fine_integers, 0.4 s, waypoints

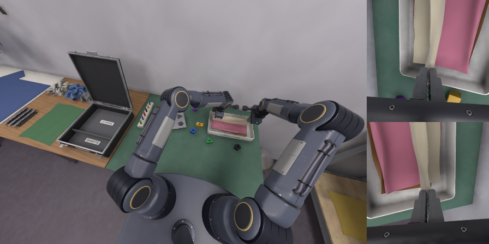R 638 -299 900, 30 1 -95, 95 3 30, 2. L 630 -82 899, 30 1 -96, -95 -3 -30, 2. Base. Head 14 54. Camera 45 16 1576, 56 14 -81, 24 -97 0
63773,-29895,89992,20268,20973,3245,245,62982,-8154,89927,-20883,20284,-3085,245,0,0,0,2425,9480

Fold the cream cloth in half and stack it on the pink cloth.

61718,-29940,87942,20257,20891,3212,85,60944,-8243,87891,-20949,20209,-2929,238,9,5,0,2437,9462
